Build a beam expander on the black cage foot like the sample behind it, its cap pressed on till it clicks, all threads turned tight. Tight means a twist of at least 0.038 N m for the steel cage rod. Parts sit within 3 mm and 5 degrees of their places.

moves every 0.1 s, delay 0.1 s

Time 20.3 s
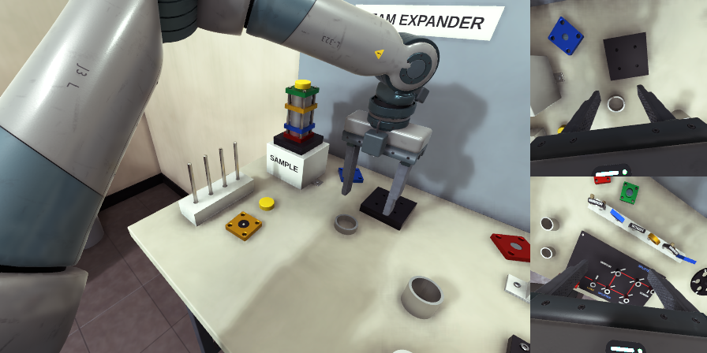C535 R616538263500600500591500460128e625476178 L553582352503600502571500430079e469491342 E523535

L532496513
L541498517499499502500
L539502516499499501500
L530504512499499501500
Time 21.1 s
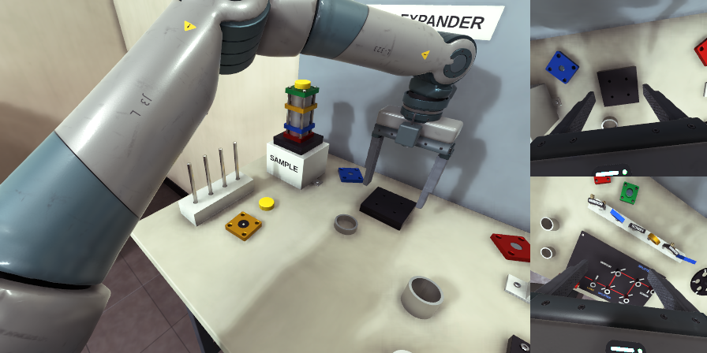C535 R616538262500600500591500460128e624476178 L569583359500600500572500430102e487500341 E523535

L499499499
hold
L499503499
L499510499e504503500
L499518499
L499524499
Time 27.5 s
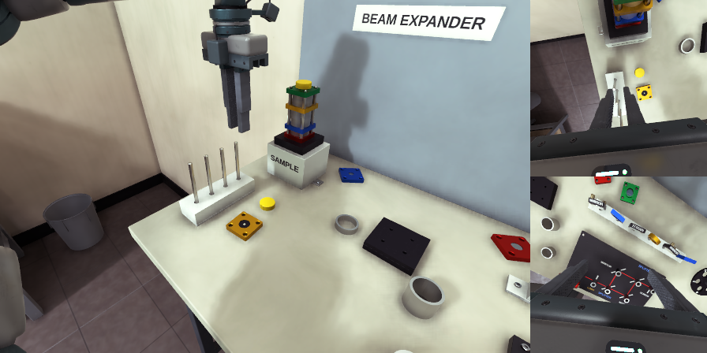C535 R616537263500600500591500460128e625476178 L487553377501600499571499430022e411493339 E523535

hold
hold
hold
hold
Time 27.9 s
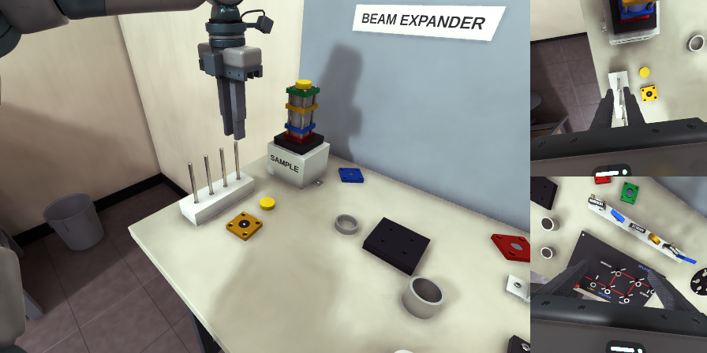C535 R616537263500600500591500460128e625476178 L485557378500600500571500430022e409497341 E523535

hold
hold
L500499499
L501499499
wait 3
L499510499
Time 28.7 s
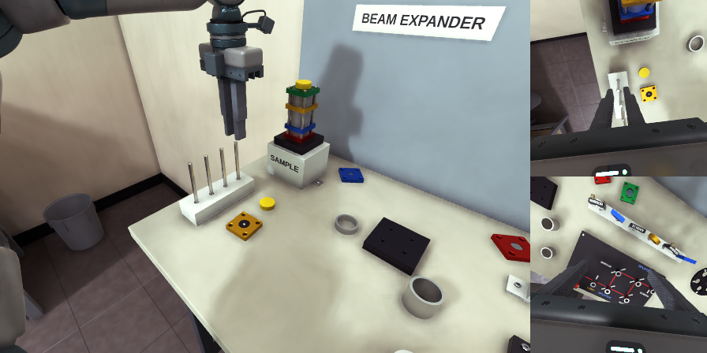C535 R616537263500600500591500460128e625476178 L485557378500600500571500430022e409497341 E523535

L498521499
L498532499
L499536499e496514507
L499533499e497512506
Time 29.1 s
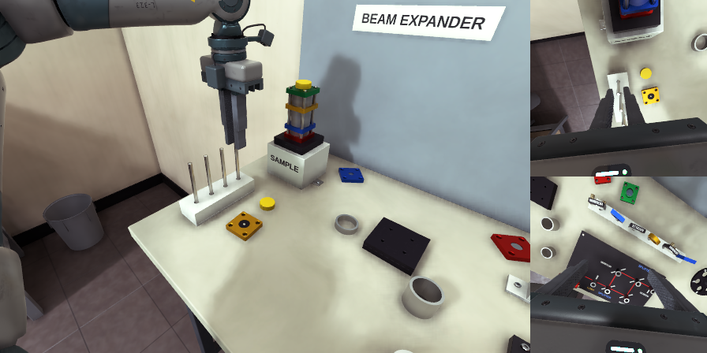C535 R616537263500600500591500460128e625476178 L485564378500600500571500430022e408499342 E523535

L499526499e498509504
L499516499
hold
hold
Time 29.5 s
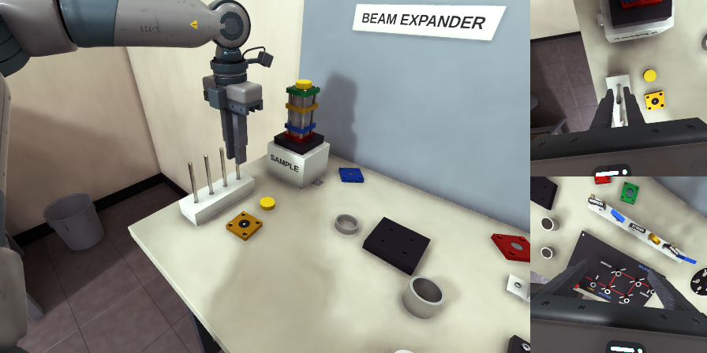C535 R616537263500600500591500460128e625476178 L485572378500600500571500430022e407502343 E523535

L500499499500500500478
hold
hold
hold
L499497499
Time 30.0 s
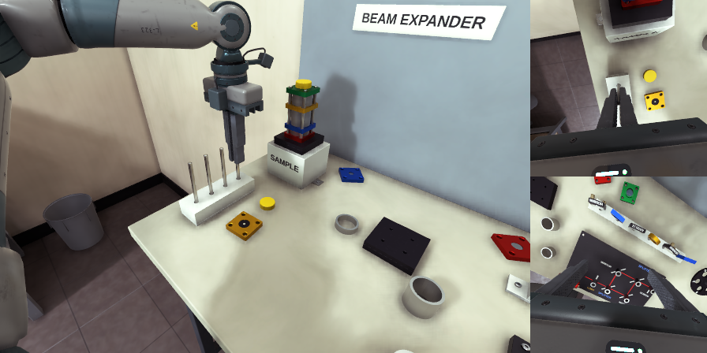C535 R616537263500600500591500460128e625476178 L485573378500600500571500430007e407502343 E523535

L499487499
L499475499
L500463499501496500500
L500454499501492500500e507480491
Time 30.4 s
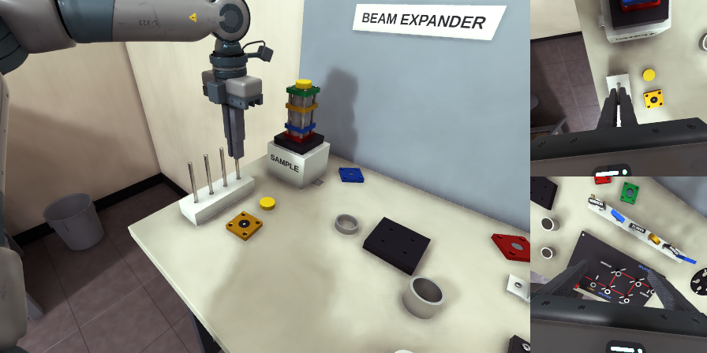C535 R616537263500600500591500460128e625476178 L485568378500600500571500430007e407501343 E523535

L502448497500486500500e510475489
L506444496500481500500e515472488
L514449491500477500500e520472489
L523458487500476500500e526472490
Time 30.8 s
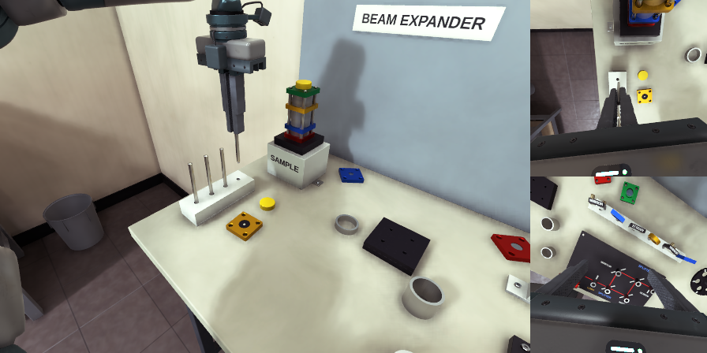C535 R616537263500600500591500460128e625476178 L486552378500600500582500442007e410494339 E523535

L534471481500476500500e532474492
L544481476500476500500e537475493
L552490472500475500500e542477494
L557495469500475499500e545478493
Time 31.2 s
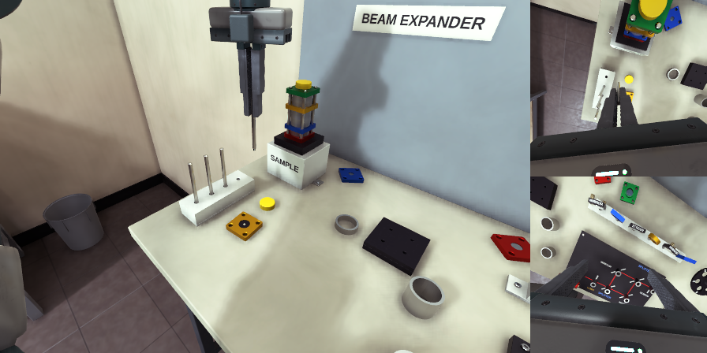C535 R616538263500600500591500460128e625476178 L497542371500600500594500467007e419485336 E523535

L559498468500476499500e548479492
L559499467500476499500e550480491
L559499467500476499500e552481489
L559499467500475499500e554483487
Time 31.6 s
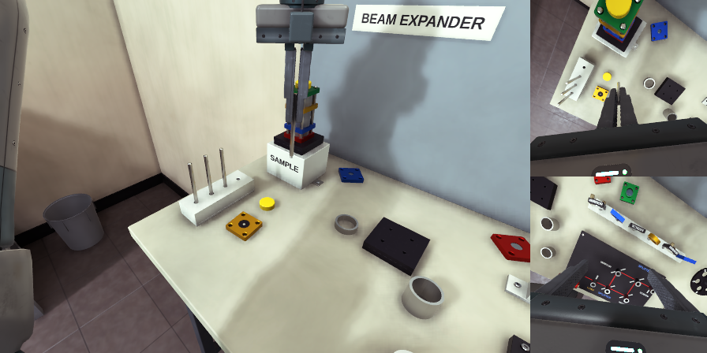C535 R616538263500600500591500460128e625476178 L517542361500600500600500495007e434478333 E523535

L559499468500475499500e555485485
L559499468500475499500e556487483
L559500468500476499500e557489481
L559499468500476499500e558492480
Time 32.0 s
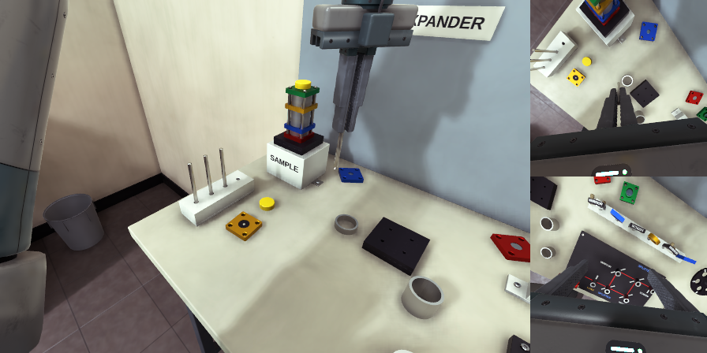C535 R616538263500600500591500460128e625476178 L534542352500600501598500520007e452472328 E523535

L559499468500476499500e558494478
L558500468500476499500e558497477
L553506470500476499500e554500478
L547512473500476499500e549503480
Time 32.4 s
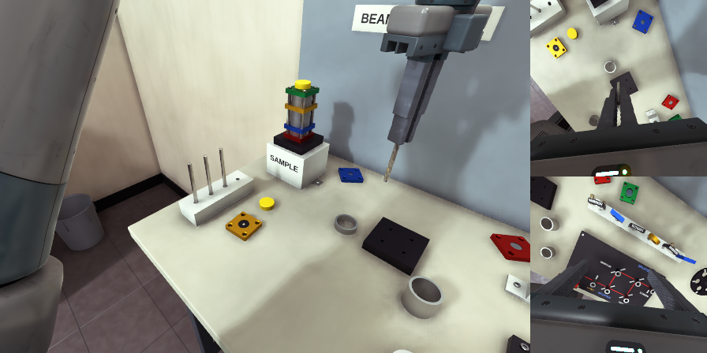C535 R616538263500600500591500460128e625476178 L556542340499600500587500549007e471469320 E523535

L537523479500476499500e540505484
L527531485500476499500e532507489
L516534490500480499500e523507495
L508531495500481499500e515505497
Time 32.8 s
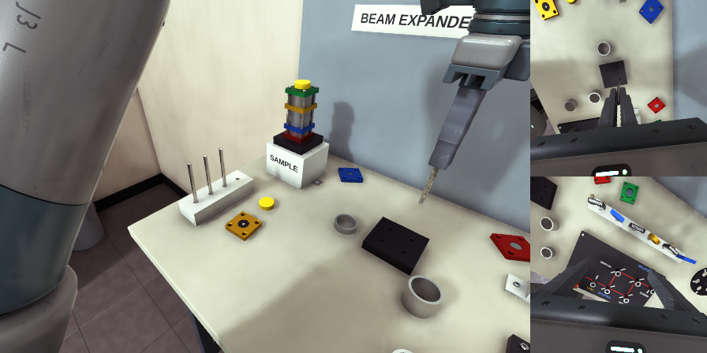C535 R616537263500600500591500460128e624476178 L568550333500600501571500571007e485470314 E523535

L503521497500468499500e513499490
L500511499500450500500e514493480
L499504499500436500500e516490471
L499501499500433500500e516490469
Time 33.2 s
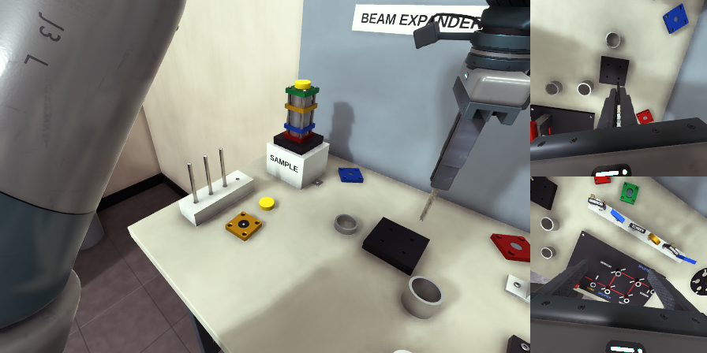C535 R616538263500600500591500460128e625476178 L570557332500600500537500593007e489470311 E523535

L498500500500451500500
L498499500500472499500
hold
hold
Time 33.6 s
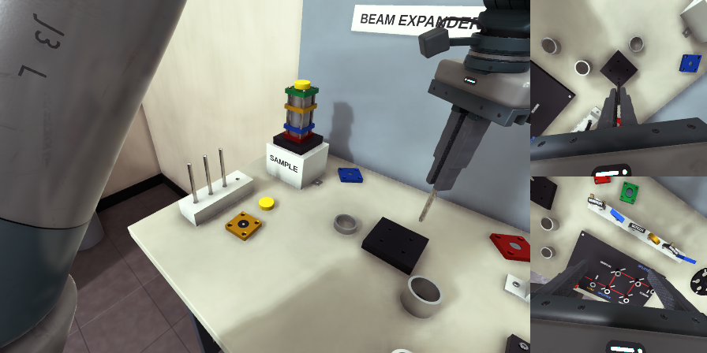C535 R616538263500600500591500460128e624476178 L570557332500600500485500599007e493467303 E523535

hold
hold
L499510499e503506507
L499521500e502510515
L499529500e501514522
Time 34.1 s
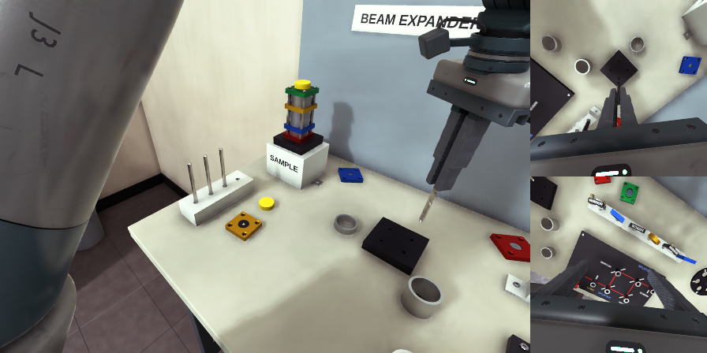C535 R616538263500600500591500460128e625476178 L570558332500600500484500599007e493467303 E523535

L499528500e500514524
L498522500500500500500e500513522
L498516499e500511517
L499511499e500510514
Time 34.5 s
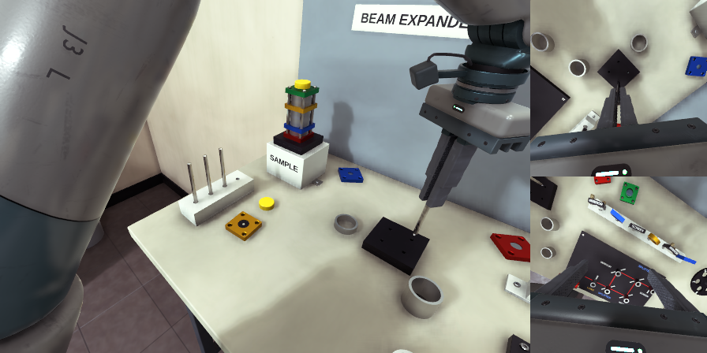C535 R616538263500600500591500460128e624476178 L570567333500600500484500599007e492471309 E523535

L499508499e500509512
Le500506509
hold
hold
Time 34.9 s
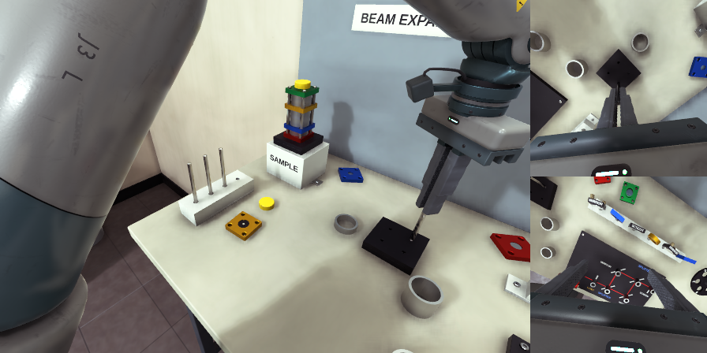C535 R616537263500600500591500460128e625476178 L570570333500600500484500599007e492473313 E523535

hold
L499501499500523500500e493514522
L499501499500546500500
L498501499500564500500
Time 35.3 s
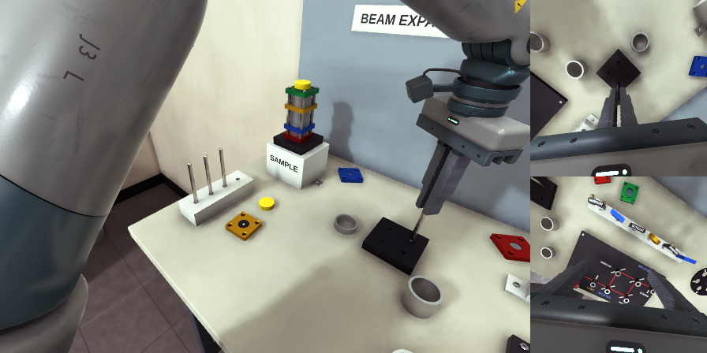C535 R616538263500600500591500460128e625476178 L570570333500600500489500599007e491474315 E523535

L498501500500570500500
L498501499500572500500e491525531
L498501499500572500500
L499501499500572500500e495525526
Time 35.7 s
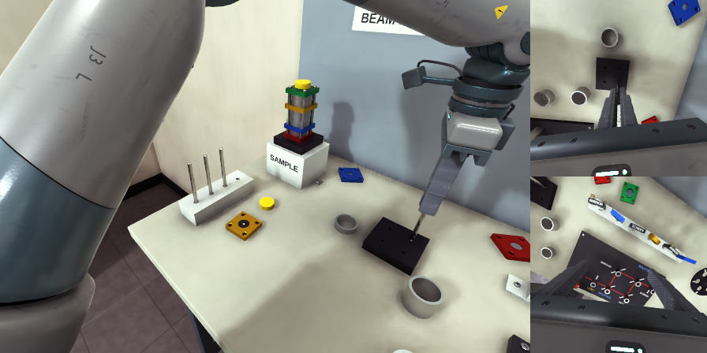C535 R616537263500600500591500460128e625476178 L570570332500600500559500581007e487482327 E523535

L499501499500573500500
L498501499500573500500e497525523
L498501500500573500500
L498501500500573500500e498525519
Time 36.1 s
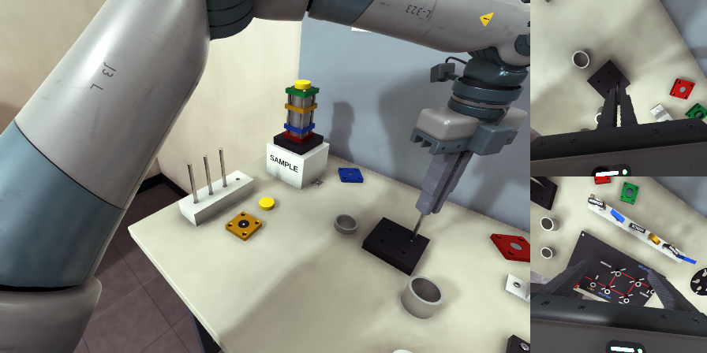C535 R616538263500600500591500460128e625476178 L570570332500600500599500512007e486490335 E523535

L498501500500573500500
L499501500500573500500
L499501500500569500500e501525515
L499501499500550499500
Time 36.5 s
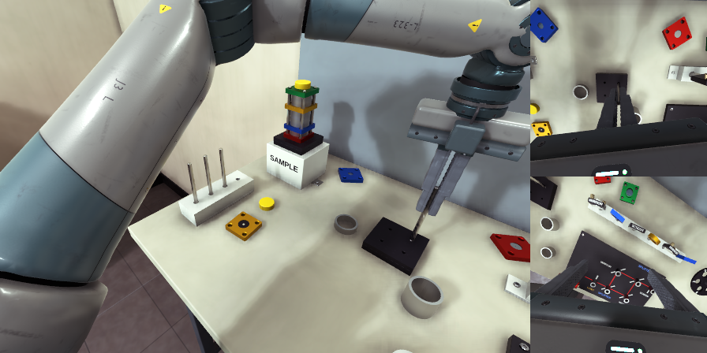C535 R616538263500600500591500460128e625476178 L570570332500600500577500436007e485498341 E523535

L499501499500528499500
hold
hold
hold
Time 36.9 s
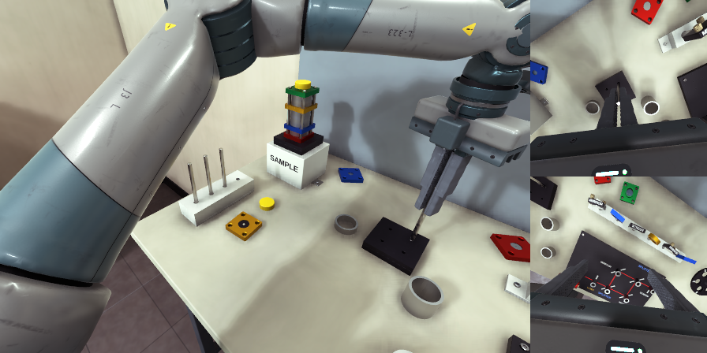C535 R616538263500600500591500460128e625476178 L570570333500600500543500410007e485502343 E523535

hold
L499501499500477500510
L499500499500454500500e501486491
L499499499500436500500
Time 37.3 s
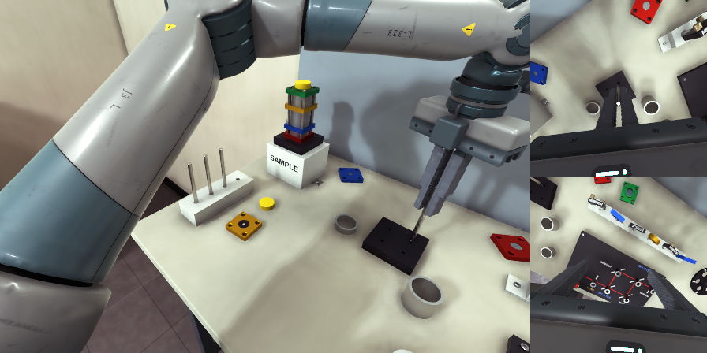C535 R616538263500600500591500460128e625476178 L570571333500600500546500411017e485502343 E523535

L499497499500430499500e501476484
L498497499500428499500
L498497500500427499500e502475481
L498498500500427500500
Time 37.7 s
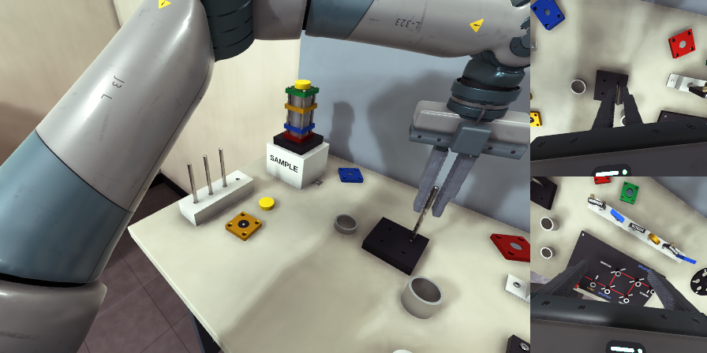C535 R616538263500600500591500460128e625476178 L570571332500600500594500467017e485494338 E523535

L499498500500427500500e506476478
L500499499500427499500
L499499500500427499500e507477475
L499499500500427499500
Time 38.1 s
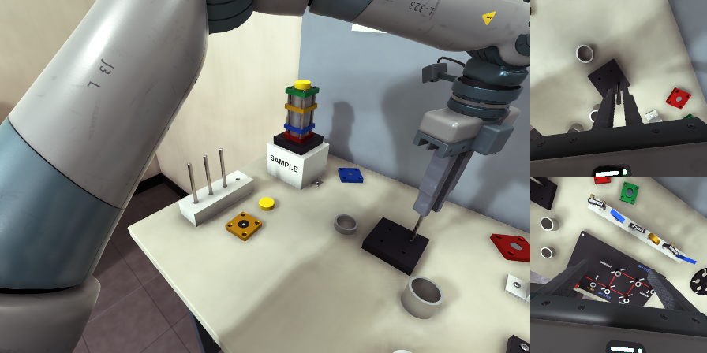C535 R616538263500600500591500460128e625476178 L570570332500600500588500547017e486486331 E523535

L499499500500428499500
L499498499500428499500e511479471
L499499499500428500500
L499499500500427500500e515481467
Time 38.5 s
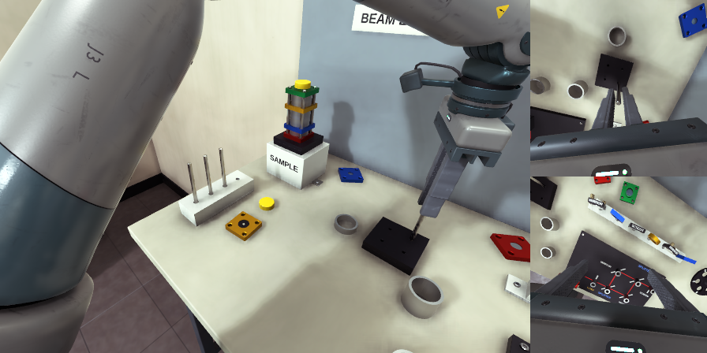C535 R616538263500600500591500460128e625476178 L570570333500600500535500594017e488479323 E523535

L499499500500427500500
L499499500500427499500e517484464
L499498500500428499500
L498498499500429499500
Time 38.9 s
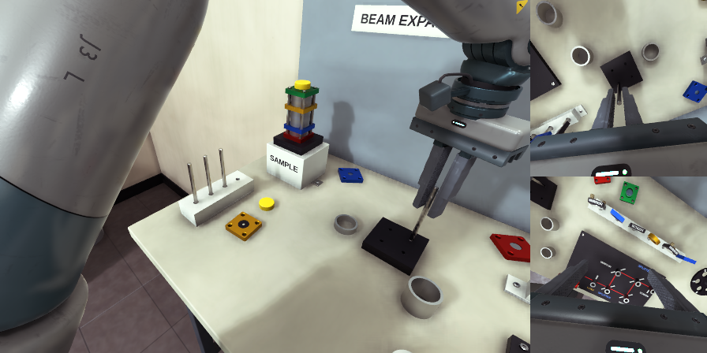C535 R616538263500600500591500460128e625476178 L570571332500600500446500584017e493473312 E523535

L498498500500431500500e514494476
L499499500500433500500e509498486
L499499500500434500500e505501495
L499500500500434500500e503502499
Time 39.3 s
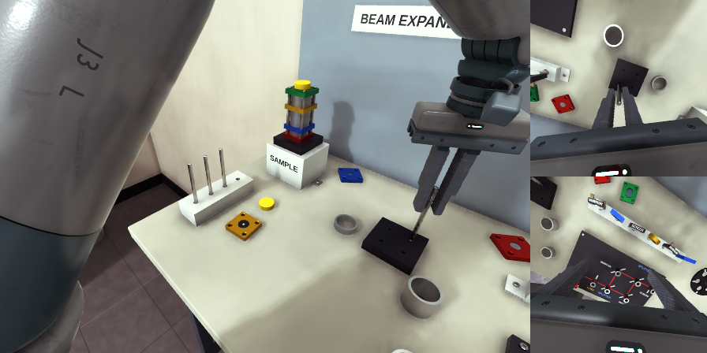C535 R616538263500600500591500460128e625476179 L570570333500600500402500520017e497469303 E523535

L498499499500434500500e502501500
L498499499500434500500e502501501
L499499499500434500500e500502503
L499499499500440500500e500503505
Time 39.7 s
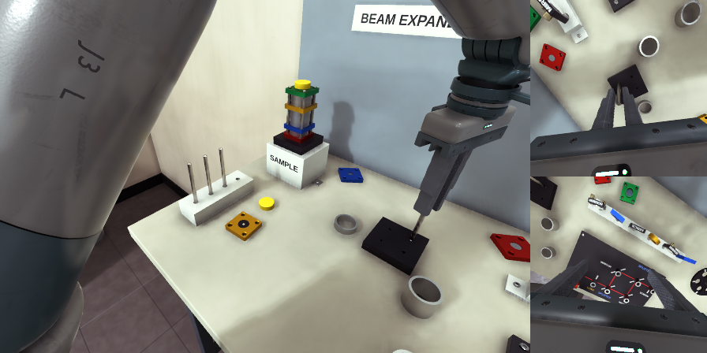C535 R616538263500600500591500460128e624476178 L570570333500600500415500448017e497469302 E523535

L499499499500459500500
L498500499500485500483e494506516
L498501499500520500500e483517542
L498502499500547500500e474529563
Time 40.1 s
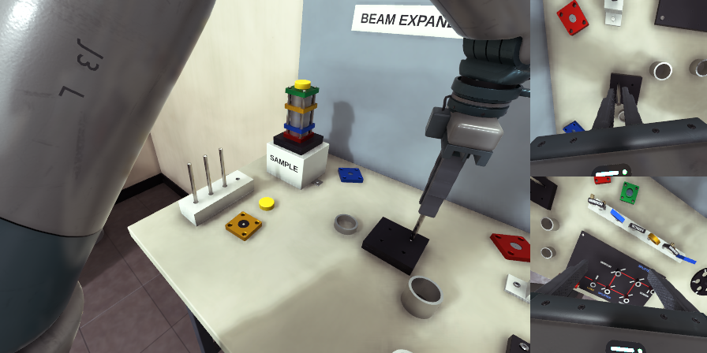C535 R616538263500600500591500460128e624476178 L570570332500600500452500412007e496470303 E523535

L499502501500564500500
L499502501500571499500
L500502501500573499500
L500502500500574499500
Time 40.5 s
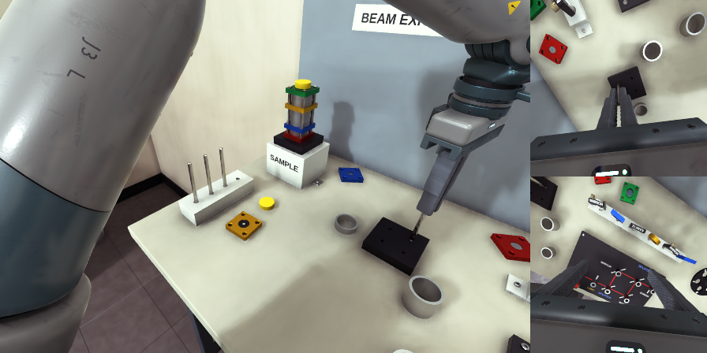C535 R616537263500600500591500460128e625476178 L570570332499600500416500445007e489477321 E523535

L500502500499574500500
L499502500499574500500
L499502500500574500500
L499502500500574500500e497526524
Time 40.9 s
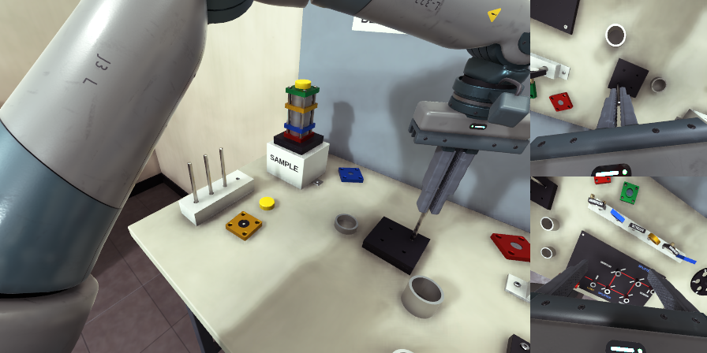C535 R616537263500600500591500460128e625476178 L570570332500600501406499534007e486486331 E523535

L499502499500574500500
L499502499500574500500
L499502499500574500500
L499502499500574500500e501526516
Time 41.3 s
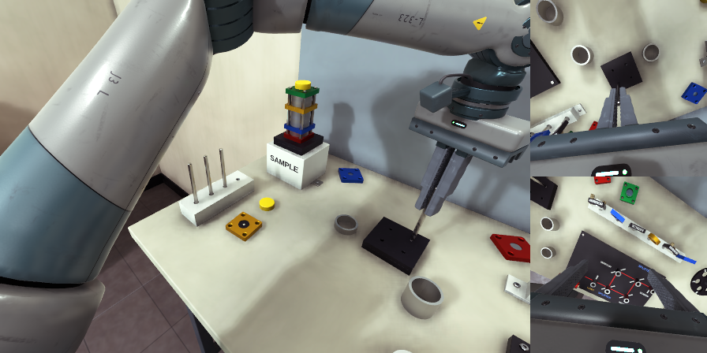C535 R616538263500600500591500460128e625476178 L570571332500600501462499592007e485494338 E523535

L499502499500574500500
L499502499500574500500
L499502499500572500500
L498502499500570500500e503517508
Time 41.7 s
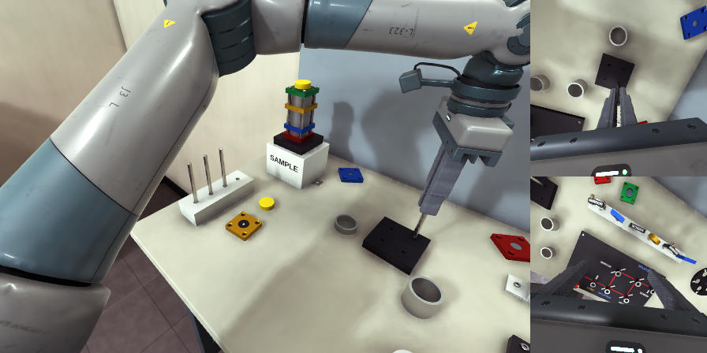C535 R616538263500600500591500460128e625476178 L570570332500600500542500591007e485502343 E523535

L498502499501570500500
L498502499501572500500e503514506
L498502499501573500500
L498502499501574500500
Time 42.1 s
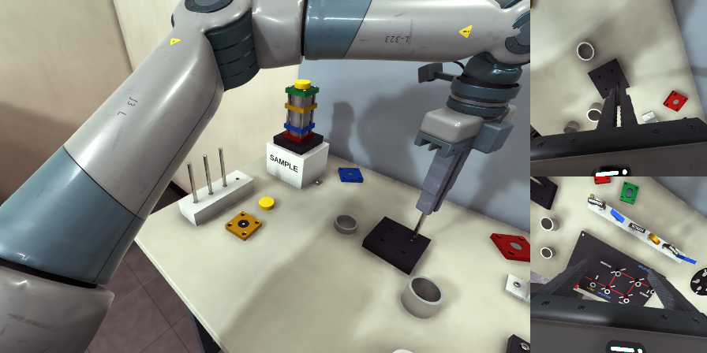C535 R616537263500600500591500460128e625476178 L570570333500600500594500534007e486507346 E523535

L498502499501574500500
L498502499501574500500e505518506
L498502499501574500500
L498502499501571500500
